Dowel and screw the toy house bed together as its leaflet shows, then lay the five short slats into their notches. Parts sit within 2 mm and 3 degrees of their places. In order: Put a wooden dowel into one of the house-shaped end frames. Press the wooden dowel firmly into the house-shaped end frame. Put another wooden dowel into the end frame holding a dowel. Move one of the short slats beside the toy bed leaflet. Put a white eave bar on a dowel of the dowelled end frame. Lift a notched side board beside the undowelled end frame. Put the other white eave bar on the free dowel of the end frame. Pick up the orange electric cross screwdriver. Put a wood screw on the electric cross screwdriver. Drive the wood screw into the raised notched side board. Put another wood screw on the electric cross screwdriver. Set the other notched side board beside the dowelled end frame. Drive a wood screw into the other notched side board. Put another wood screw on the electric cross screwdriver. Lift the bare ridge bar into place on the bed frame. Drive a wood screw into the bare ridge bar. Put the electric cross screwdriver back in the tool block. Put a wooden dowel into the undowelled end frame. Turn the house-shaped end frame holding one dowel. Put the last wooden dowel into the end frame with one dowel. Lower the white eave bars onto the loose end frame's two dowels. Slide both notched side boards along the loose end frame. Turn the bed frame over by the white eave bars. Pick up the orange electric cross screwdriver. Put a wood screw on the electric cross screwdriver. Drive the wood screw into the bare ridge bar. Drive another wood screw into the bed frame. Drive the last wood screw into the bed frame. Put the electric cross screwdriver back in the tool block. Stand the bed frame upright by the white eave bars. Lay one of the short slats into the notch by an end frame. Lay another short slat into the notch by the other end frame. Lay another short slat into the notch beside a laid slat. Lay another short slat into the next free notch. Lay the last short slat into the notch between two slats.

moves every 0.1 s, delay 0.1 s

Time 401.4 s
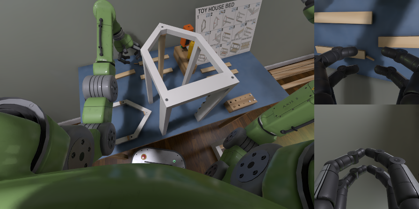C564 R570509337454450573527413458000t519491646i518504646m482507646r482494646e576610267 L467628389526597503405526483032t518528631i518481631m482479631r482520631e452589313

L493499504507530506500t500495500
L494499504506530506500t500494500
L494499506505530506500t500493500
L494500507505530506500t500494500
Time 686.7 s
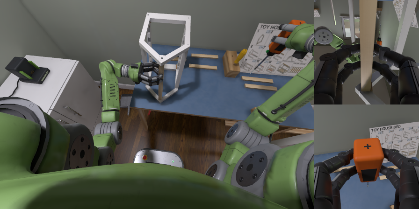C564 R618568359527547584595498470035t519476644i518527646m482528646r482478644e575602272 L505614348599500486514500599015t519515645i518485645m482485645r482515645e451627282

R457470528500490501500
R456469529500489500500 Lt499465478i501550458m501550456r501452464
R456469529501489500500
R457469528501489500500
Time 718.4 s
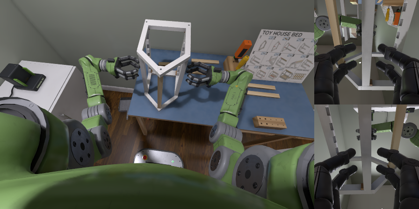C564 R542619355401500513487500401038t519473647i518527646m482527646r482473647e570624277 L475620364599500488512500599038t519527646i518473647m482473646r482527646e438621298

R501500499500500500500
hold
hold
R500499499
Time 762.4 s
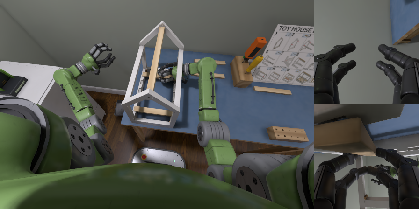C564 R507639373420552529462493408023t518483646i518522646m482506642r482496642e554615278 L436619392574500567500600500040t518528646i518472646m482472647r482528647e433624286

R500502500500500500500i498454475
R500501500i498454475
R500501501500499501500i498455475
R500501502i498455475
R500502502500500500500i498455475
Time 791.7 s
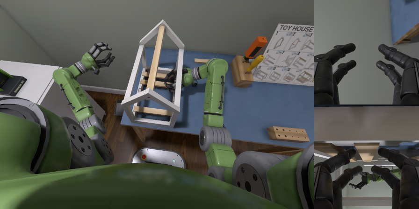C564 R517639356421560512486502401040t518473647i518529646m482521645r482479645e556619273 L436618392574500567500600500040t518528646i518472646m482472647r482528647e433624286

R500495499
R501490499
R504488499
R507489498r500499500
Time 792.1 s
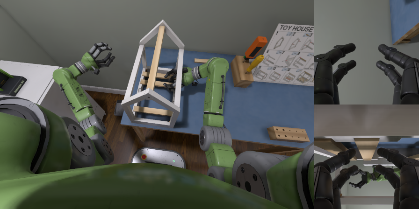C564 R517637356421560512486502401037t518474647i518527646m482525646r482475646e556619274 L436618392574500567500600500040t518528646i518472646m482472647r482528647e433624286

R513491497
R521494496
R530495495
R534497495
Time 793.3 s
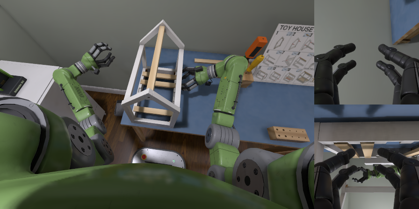C564 R534633353421560514484502401040t518472647i518528646m482528646r482472647e562615273 L436618392574500567500600499040t518528646i518472646m482472647r482528647e433624286

R534498503496523497500
R535497511495527497500
R536496520495528496500
R537495528495529496500
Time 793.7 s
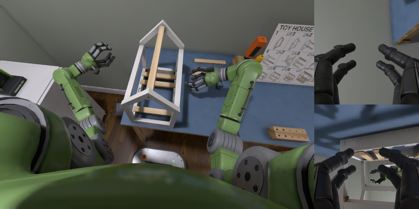C564 R549633356430564533456497410044t518470647i518530646m482530646r482470647e563617268 L436618392574500567500600500040t518528646i518472646m482472647r482528647e433624286

R537496533495529496500
R537497536495529496500
R536497537495530496500
R533499536495530496500
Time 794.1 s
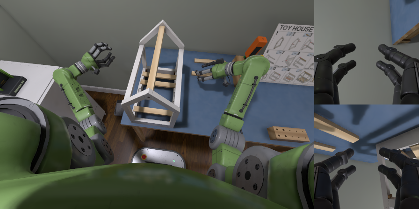C564 R565632370452571552423494437044t518470647i518530646m482530646r482470647e566616272 L436618392574500567500600499040t518528646i518472646m482472647r482528647e433624286

R530502535495529495500
R525506531495529495500
R519510526495529495500
R513514518496527496500
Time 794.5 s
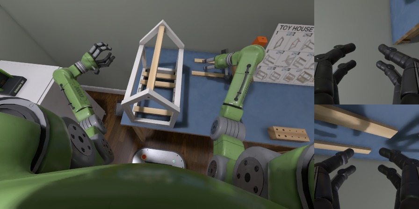C564 R581634387485579560402495481044t518470647i518530646m482530646r482470647e566612282 L436618392574500567500600499040t518528646i518472646m482472647r482528647e433624286

R507517510497523496500
R502521504498517497500
R499521501499511498500
R498514499499505499500
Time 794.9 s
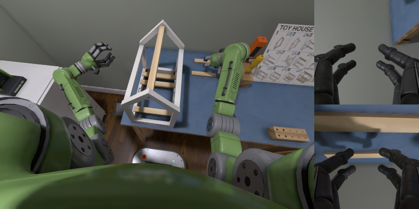C564 R584642391506582558401499511044t518470647i518530646m482530646r482470647e562614283 L436618392574500567500600500040t518528646i518472646m482472647r482528647e433624286

R500505499
hold
hold
R500504501
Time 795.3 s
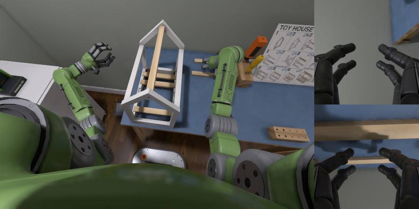C564 R584644391508582557401500514044t518470647i518530646m482530646r482470647e562614283 L436618392574500567500600500040t518528646i518472646m482472647r482528647e433624286

R500509503
R501511502
R501509500
R500505499
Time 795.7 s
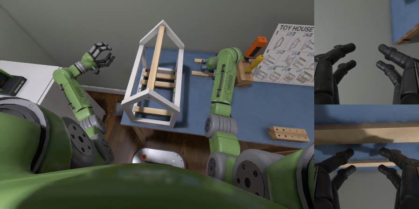C564 R584648392508582557401500513044t518470647i518530646m482530646r482470647e562615284 L436618392574500567500600499040t518528646i518472646m482472647r482528647e433624286

R500502498
R499500490
R498499480
R496500470
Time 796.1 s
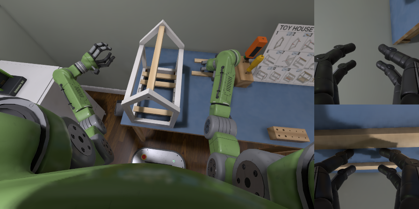C564 R584649390508582557401500513044t518470647i518530646m482530646r482470647e562616282 L436618392574500567500600499040t518528646i518472646m482472647r482528647e433624285

R495500463e494515470 Le500499501
R495500459
R495500459
R496500463
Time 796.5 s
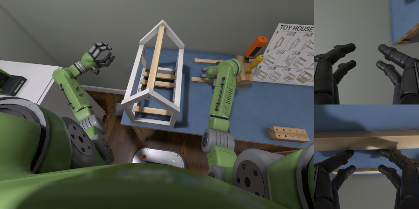C564 R582649376508582557401500513044t518470647i518530646m482530646r482470647e559622269 L436618392574500567500600500040t518528646i518472646m482472647r482528647e433623286

R497500468
R497500475
R498499481
R499497491
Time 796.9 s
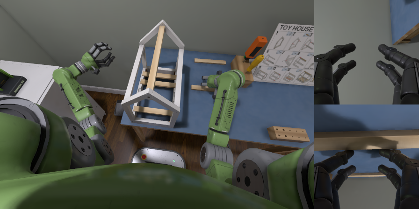C564 R580649362508582557401500513044t518470647i518530646m482530646r482470647e556624257 L436618392574500567500600500040t518528646i518472646m482472647r482528647e433623286

R500492499
R501486501
R501483500
R500488499
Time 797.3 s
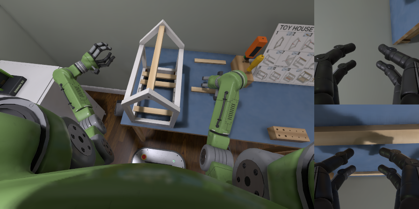C564 R580646360508582557401500513044t518470647i518530646m482530646r482470647e556624256 L436618392574500567500600500040t518528646i518472646m482472647r482528647e433623286

R500494499
R501499499
hold
hold
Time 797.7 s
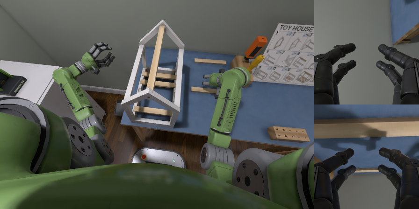C564 R580643360508582557401500513044t518470647i518530646m482530646r482470647e556623257 L436618392574500567500600500040t518528646i518472646m482472647r482528647e433623286

hold
R503498495500493500500
R506496491500484500500
R509494489500476500500
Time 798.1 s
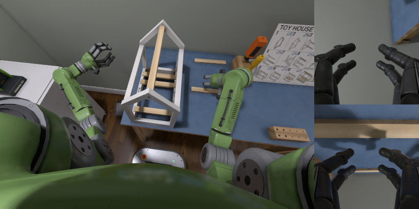C564 R580642359504582557400500506044t518470647i518530646m482530646r482470647e556622256 L436618392574500567500600500040t518528646i518472646m482472647r482528647e433623286

R510493488500471500500
R510493489500469500500
R509493490500469500500
R508494491500469500500
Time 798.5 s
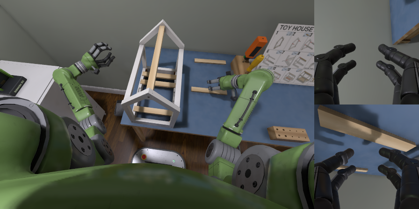C564 R583640355480582554407501464044t518470647i518530646m482530646r482470647e561620259 L436618392574500567500600500040t518528646i518472646m482472647r482528647e433623286

R507496492499468500500
R507496494499468500500
R506497495500469500500
R504499496500469499500
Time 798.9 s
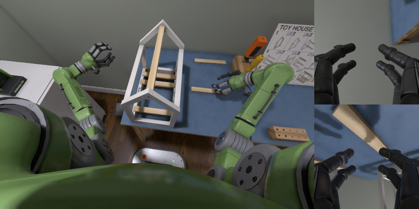C564 R586638351458582538434501425044t518470647i518530646m482530646r482470647e570614267 L436618392574500567500600500040t518528646i518472646m482472647r482528647e433623286

R503500498499469499500
R502502499499472500500
R501504499500475500500e510475520 Le500499501
R500510499500482499500e506483514
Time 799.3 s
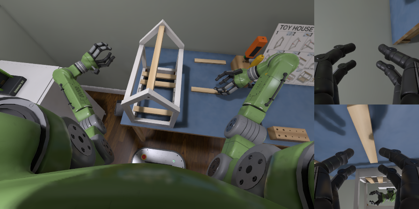C564 R587639350446582516473500404044t518470647i518530646m482530646r482470647e577605277 L436618392574500567500600499040t518528646i518472646m482472647r482528647e433624286

R500514499500490499500e502495509
R499511499e501502504
R500503499
R500500499500500500500
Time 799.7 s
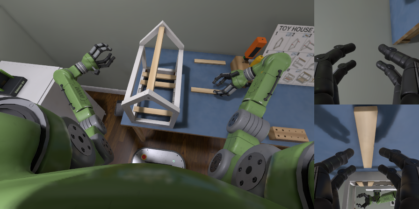C564 R586644350445583508486500401044t518470647i518530646m482530646r482470647e578602281 L436619392574500567500600500040t518528646i518472646m482472647r482528647e433624286

R500500499
hold
R500500499
R499505498
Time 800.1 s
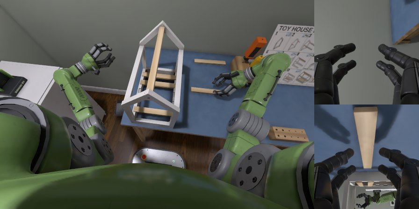C564 R587645350444583508486500401044t518470647i518530646m482530646r482470647e579602281 L436619392574500567500600500040t518528646i518472646m482472647r482528647e433624286

R499510498
R499512499e500505501
R500512499e500503501
R500508499500500499500
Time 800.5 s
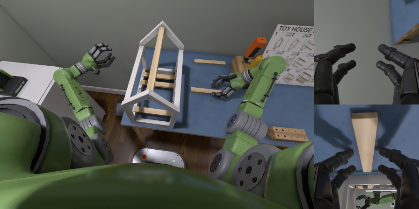C564 R586650350444583508486500401044t518470647i518530646m482530646r482470647e578604281 L436619392574500567500600500040t518528646i518472646m482472647r482528647e433624286

R500505499
R500503499500500500500
Ri500499501
hold
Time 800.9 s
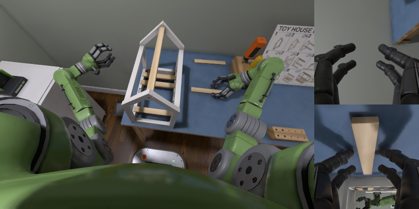C564 R587651350445583508486500401044t518470647i518531646m482530646r482470647e578604281 L436619392574500567500600500040t518528646i518472646m482472647r482528647e433624286

Rt500503500i500498501m500498500r500503500
Rt500508500i500493500m500492500r500508500
Rt500512500i500488500m500488500r500512500
Rt500512500m500488500r500512500
Rt500505500i500488500m500490500r500507500
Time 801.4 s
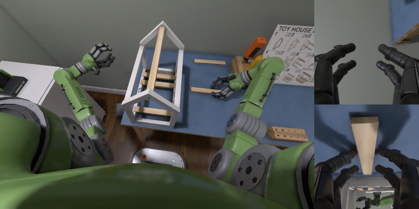C564 R587650350445583507486500401030t518481647i518526647m482521646r482480647e579604282 L436619392574500567500600500040t518528646i518472646m482472647r482528647e433624286

Rt500505500i500488500m500495500r500505500
Rt500502499i500497499m500499499r500501499
Rt500518492i500475490m500479490r500523489
Rt500532482i500455474m500460474r500541473
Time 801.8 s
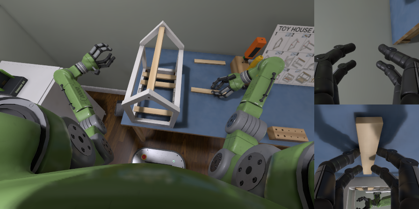C564 R587650350445583507486500401027t518482647i518525647m482515646r482485646e579604282 L436619392574500567500600500040t518528646i518472646m482472647r482528647e433624286

Rt500539474i500445461m500454462r500547462
R500501499m500462468r500538468
R500499499r500537469
R500496499t500537476i500446463m500462470r500536470
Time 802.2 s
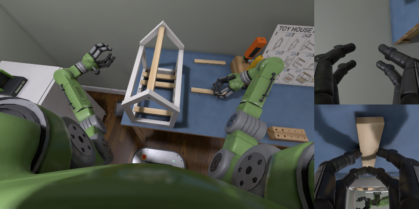C564 R586651350445583507486500401023t518485645i518524646m482505641r482496641e578604281 L436619392574500567500600500040t518528646i518472646m482472647r482528647e433624286

R500490499t500536477i500446464m500463470r500536471
R500484499t501532481i500451470m500468477r500531477
R500479499t501526486i500458478m500474484r500525484e501481501 Le500501501
R500478499t500521491i500466485m500482490r500518491e501477501 Le500502501
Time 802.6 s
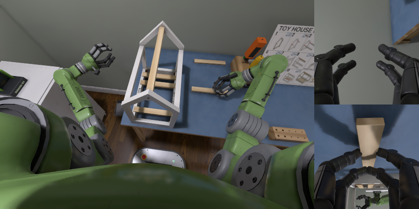C564 R586645350445583508486500401023t519485645i518524646m482505642r482496641e578600281 L436619392574500567500600500040t518528646i518472646m482472647r482528647e433625286

R500485499t500517493i500471489m500486494r500513494
Rm500486493
R500499499
Ri500473490m500487493r500513494
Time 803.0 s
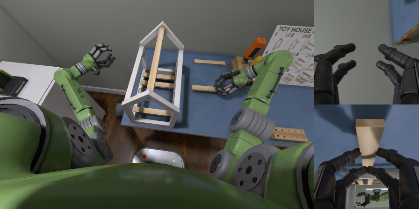C564 R586642350445583508486500401024t519484646i518524646m482506643r482495642e578597281 L436620392574500567500600500040t518528646i518472646m482472647r482528647e433625286

R499497498500500501500t500517493i500474491m500488494r500512494
R494488497501499504500r500511494
R486479493502499509500i500475491
R473480483504499517500t499518492i500473489m500487493r500513493
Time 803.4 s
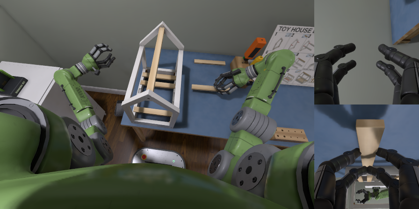C564 R584638349441581508487501401024t519484646i518524646m482506643r482495642e578595280 L436620392574500567500600500040t518528646i518472646m482472647r482528647e432625286

R460487473504499524500t499521491i500469487m500483491r500517491e489503475 Le500501501
R453492469503499527500t500524489i500465484m500479488r500520488e485515473
R451494472501499526500t500527487i500461481m500476485r500524485e483517475
R447496485500499519500t500529484i500458477m500473482r500526482e479521481 Le500499501
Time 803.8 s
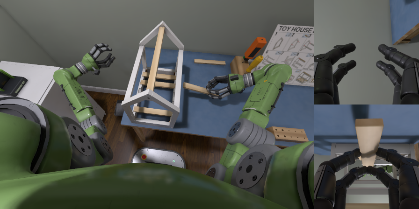C564 R566632339419557512487502401024t518484646i518524646m482506642r482496642e573595271 L436619392574500567500600500040t518528646i518472646m482472647r482528647e433625286

R442498498499499510500t500530483i500455475m500471480r500529480e477525486 Le500497501
R439499505499499505500t500529484i500456476m500472481r500527481e478523489 Le500497500
R439499507i500457477r500526482
R442499507
